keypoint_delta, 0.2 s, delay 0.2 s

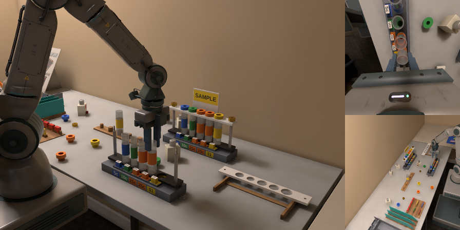R -56 443 965, 0 100 0, 63 1 78, 29. Base. Camera 582, 1 33 94, 100 -2 0

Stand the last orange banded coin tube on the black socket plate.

R500506500503500504497500496 B500500500
